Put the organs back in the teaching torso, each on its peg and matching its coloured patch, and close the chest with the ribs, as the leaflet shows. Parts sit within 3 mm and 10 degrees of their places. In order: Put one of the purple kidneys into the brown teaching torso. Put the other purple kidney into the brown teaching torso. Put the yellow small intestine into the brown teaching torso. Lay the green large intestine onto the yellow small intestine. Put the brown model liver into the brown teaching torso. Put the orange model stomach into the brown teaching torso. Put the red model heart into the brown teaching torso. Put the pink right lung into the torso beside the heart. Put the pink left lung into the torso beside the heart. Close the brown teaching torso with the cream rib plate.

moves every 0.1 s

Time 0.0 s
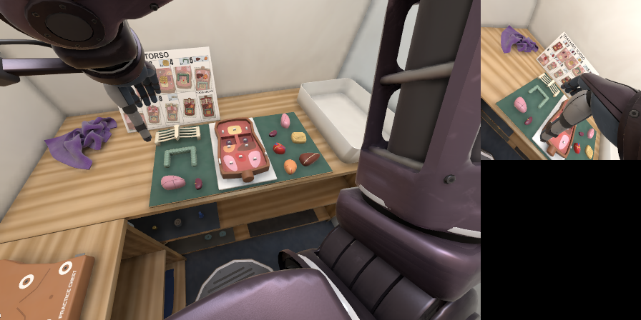C553 R456548311500600500460500592080t513490603i518589604m503590605r489590602l476588586e531488297

R499500499
B501497506
B503491521
B506483539
B508479548
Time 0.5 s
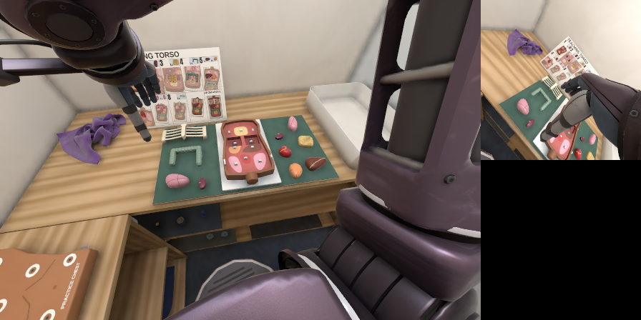C553 R456548312500600500460500592080t513490603i518589604m503590605r489590602l476588586e532488298

B508480544
B505487530
hold
hold
hold
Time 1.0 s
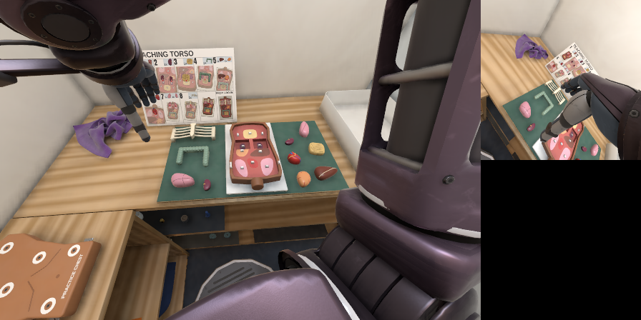C553 R455548311500600500460500592080t513490603i518589604m503590605r489590602l476588586e531488297

hold
hold
hold
hold
hold
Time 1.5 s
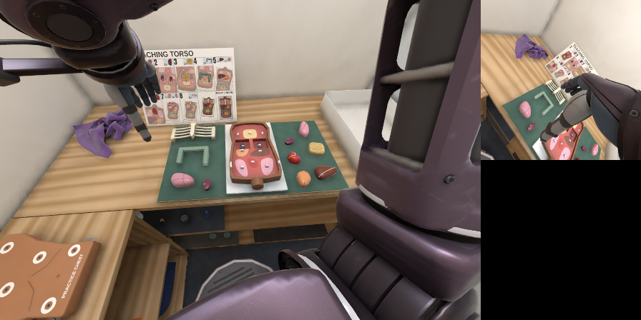C553 R455548311500600500460500592080t513490603i518589604m503590605r489590602l476588586e531488297

R499499499
R499494499e500494500
R499487499e500487500
R499480499e500480500
R499475499e501478500
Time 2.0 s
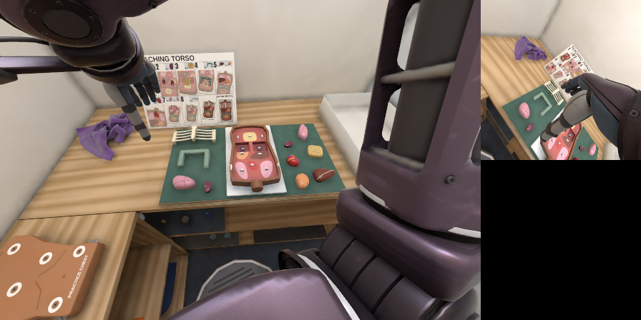C553 R455548311500600500460500592080t513490603i518589604m503590605r489590602l476588586e531489297

R499472499e502477499
R499475499e501478499
R499479499e500479500
R499479499e500478500
R499479499e500478500
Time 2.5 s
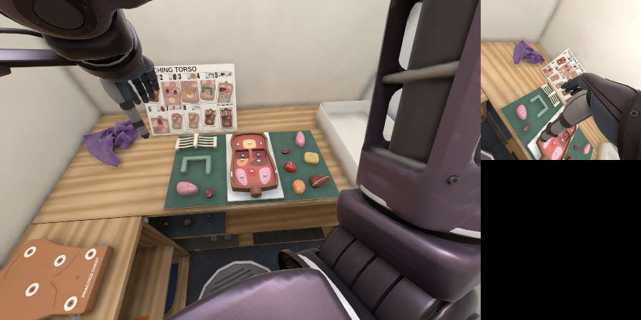C553 R455546311500600500460500592080t513490603i518589604m503590605r489590602l476588586e532488297

R499478499e500478500
R499478499e500478500
R499479499e500478500
R499478499e500478500
R499477499e500478500
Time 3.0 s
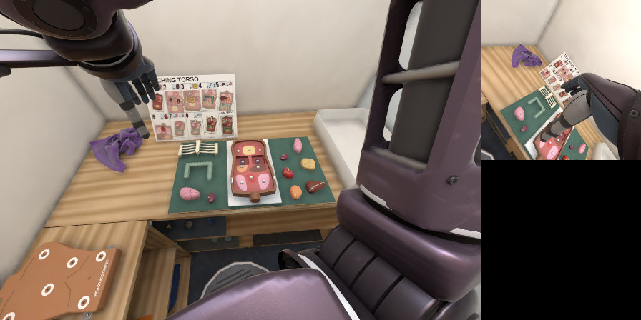C553 R455546311500600500460500592080t513490603i518589604m503590605r489590602l476588586e532489297

R499479499e500479501
R499484499e499479501
R499491499e499485501
hold
hold
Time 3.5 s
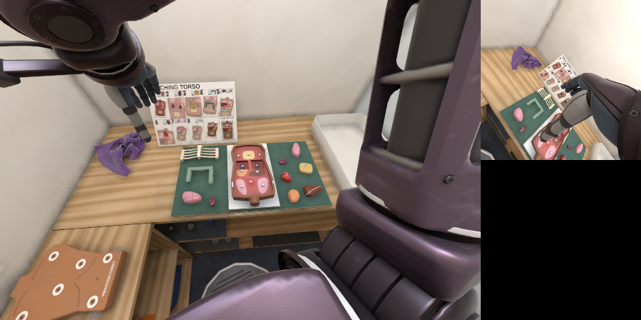C553 R455548311500600500460500592080t513490603i518589604m503590605r489590602l476588586e531488297

hold
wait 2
Rm500499500
Ri498500500m500487500r500493501l500499501
Ri497500500m500460488r500468497l501483506
Ri496500500m501454471r501447475l505456499
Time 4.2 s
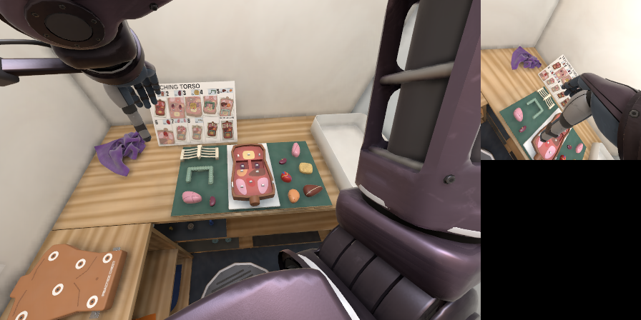C553 R455548311500600500460500592078t513490603i516589604m503572604r489578603l477583588e531488297

Ri497500500m502465461r502455458l506448476
Rm502485470r501478462l504465460
Rl501489469
Rm500499495l500501486
Rr501500498l500500495
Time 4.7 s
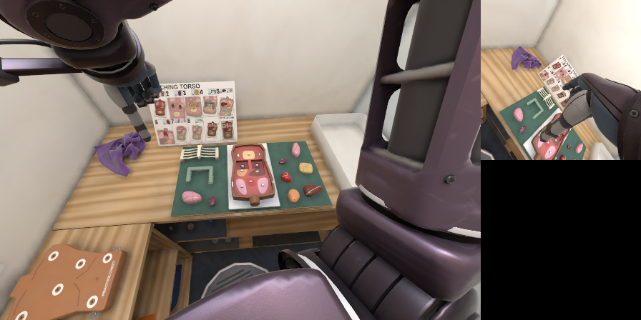C553 R455548311500600500460500592061t513489603i513589604m505537563r491534560l482533553e531488297

Rm500500499r500500498l501500497
R498502500499498499500r500500496
R497506500498495499500r500500497
R495510501497492498500e499511515
R493515501497489498500e499516522
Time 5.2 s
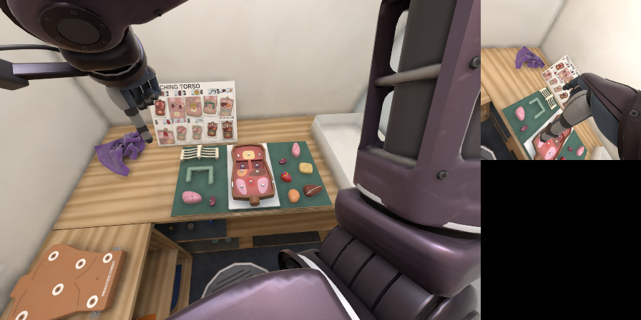C553 R455550312501600497454503589061t513489603i513589604m505537563r492534556l483533550e531490300

R492519502496485498500e499522527
R491523503494482498500e500528530
R491526503494480499500e500535533
R491530504494479500500e501541534
R492534505494478501500e503547534
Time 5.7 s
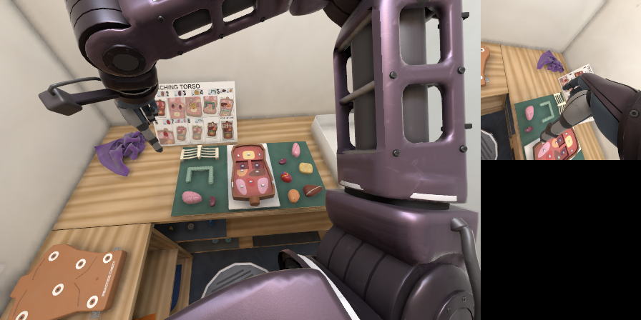C553 R451563313506599490429512570061t513489603i513589604m505537563r492534556l483533550e531505315

R493537507495477502500e505553532
R495540508496478503500e507558529
R497543509496478504500e510562525
R501545510497480505500e512563519
R504548510499481506500e516564513
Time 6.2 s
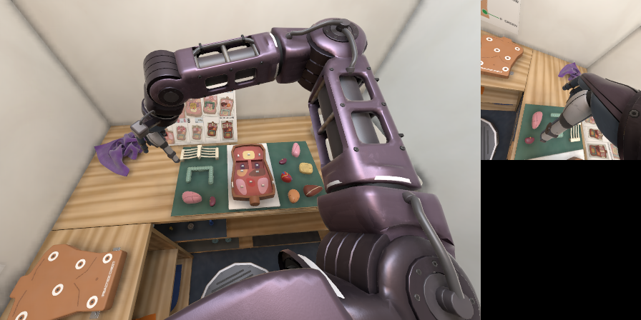C553 R449583318506599484408512537061t513489603i513589604m505537563r492534556l483533550e534534329

R507551510501483507500
R510553509502485506500
R514553508503487505500
R517553506504489504500e524568491
R520550505505490503500e524570486
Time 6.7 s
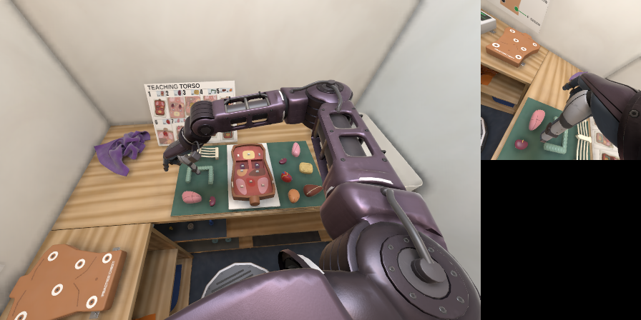C553 R454609323500599488401501512061t513489603i513589604m505537563r492534556l483533550e544561329

R523550504505492502500e525557482
R522544502506493501500e522536484
R521540499505493500500e520531484
R519533498505494500500e517524485
R516528498504496499500e514518487
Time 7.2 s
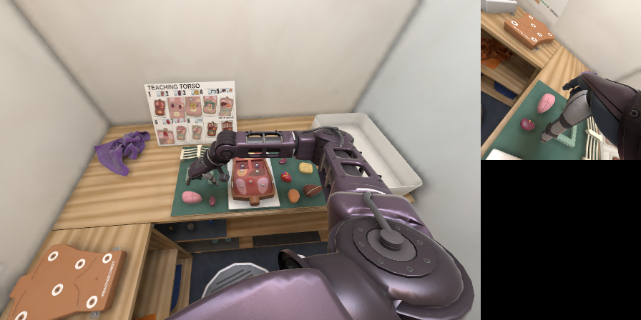C553 R466631324499600497400499499061t513489603i513589604m505537563r492534556l483533550e555582321

R512521498503497499500e510512490
R509514498502498499500e507508493
R504506499
R501502499
hold
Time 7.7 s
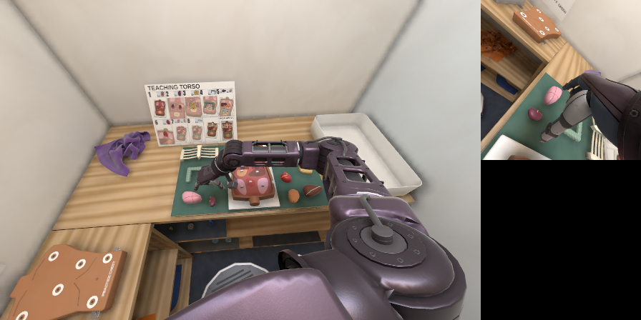C553 R470638324500600500400500496061t513489603i513589604m505537563r492534556l483533550e558587318

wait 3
R499499498
hold
R498499498
hold
R499499499
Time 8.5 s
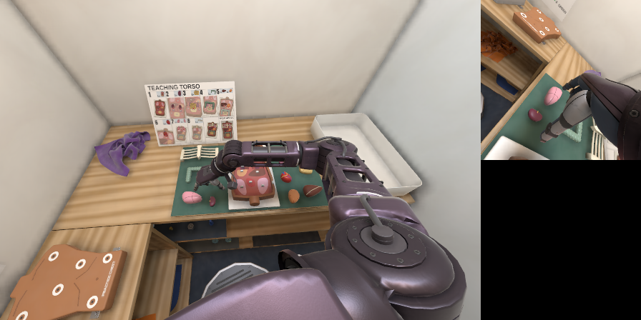C553 R469638324500600500400500496061t513489603i513589604m505537563r492534556l483533550e558587318

hold
R500503499t500510501i500490501
R500510499t500512501i500489501
R500519499t500514501i500486501
R500527499t500512500i500487500
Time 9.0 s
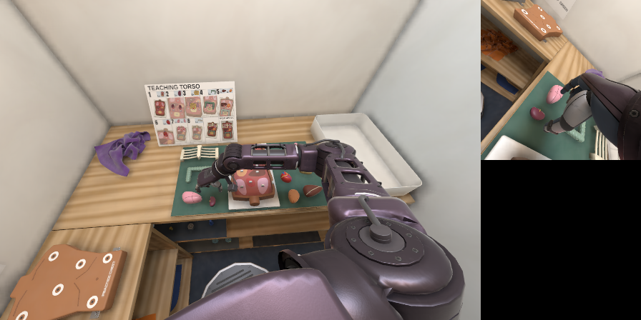C553 R470643324500600500400500496040t513503605i513575605m505537563r492534556l483533550e557588317

R500530499t500512500i500487500
R499527499t500503500i500498500
R499522499501499500500t501515498i501487498m500500498r500500498l500500499
R500517499t500503500i500496500m500500499r500500499l499500500
R500512500t500503500m500500501l499500500
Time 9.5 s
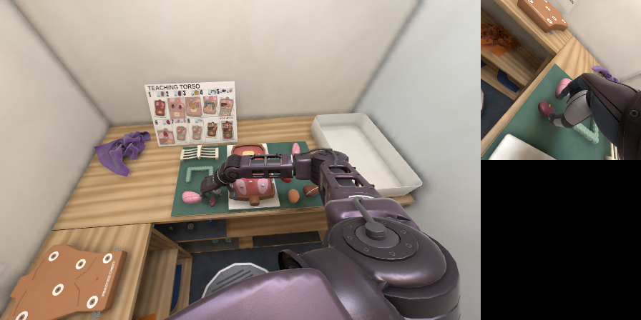C553 R470655324500600500400500495020t513516604i513561605m505537561r492534555l482533550e556593315

R499508499t500507499i500493499m500499500l500500499
R499505499t499500500i499501500m500500501r500500501l501500500
hold
hold
Rt500498500
Ri500501500
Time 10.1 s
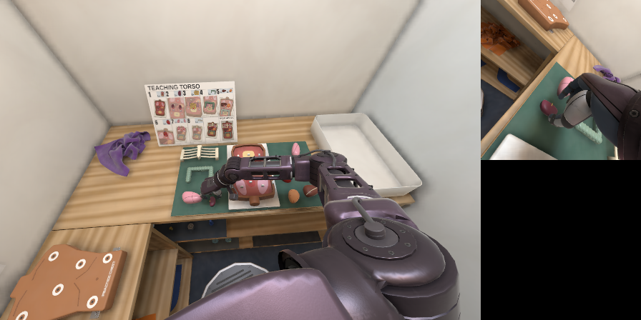C553 R470657324500600500400500495021t512516604i513563605m505537563r492534556l482533550e555594314

R499500499
R498506499
R497512498
R498516498
R498516498
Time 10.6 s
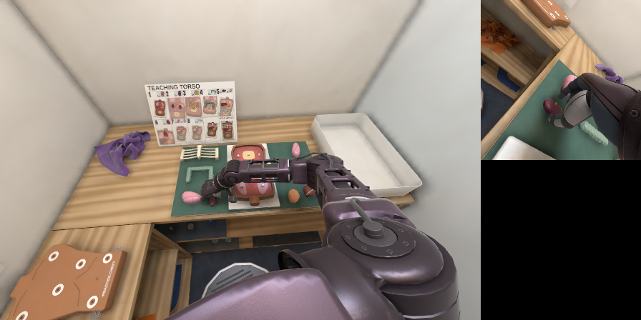C553 R469661324500600500400500495022t512515604i513563605m505537563r492534556l482533550e554596313

R499512498
R499507499
hold
R499500499500500501500
hold
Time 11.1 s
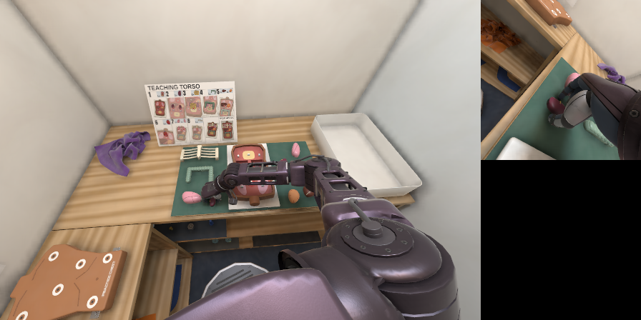C553 R469664323499600500400499495022t512515604i513563605m505537563r492534556l482533550e553598313

R500500499
hold
Rt500505500i500496500
hold
Ri500496500
Rt500504500i500496500
